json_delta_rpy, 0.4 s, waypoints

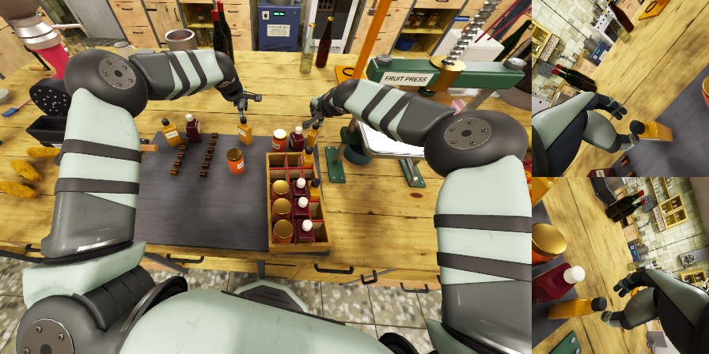R 706 -37 169, 26 -16 -95, 88 45 16, 36, tips 13 15 105, 20 63 106, 5 63 105, -9 34 55. L 680 227 170, 0 0 -100, -99 -14 0, 36, tips 13 -15 104, 20 -63 106, 6 -64 105, -8 -34 55. Base. Head 13 56. Camera 128 18 620, 55 12 -83, 22 -98 0

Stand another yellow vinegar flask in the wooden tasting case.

{"right": {"position": {"x": 4.9, "y": 0.4, "z": 0.8}, "rotation": {"roll": -0.1, "pitch": -0.4, "yaw": -0.6}, "thumb": {"thumb_x": 0.3, "thumb_y": -0.4, "thumb_z": 0.0}, "middle": {"middle_x": 0.1, "middle_y": 0.3, "middle_z": 0.5}, "ring": {"ring_x": 0.0, "ring_y": 0.0, "ring_z": 0.1}}, "left": {"position": {"x": 4.6, "y": 4.3, "z": 1.3}, "rotation": {"roll": 0.1, "pitch": -0.2, "yaw": 0.5}, "grip": 0.45, "thumb": {"thumb_x": 0.2, "thumb_y": 0.0, "thumb_z": 0.0}, "index": {"index_x": 0.0, "index_y": -0.5, "index_z": 0.0}, "middle": {"middle_x": 0.0, "middle_y": 0.6, "middle_z": 0.1}}, "base": {"forward": 0.0, "left": 0.1, "turn_left": 0.0}}
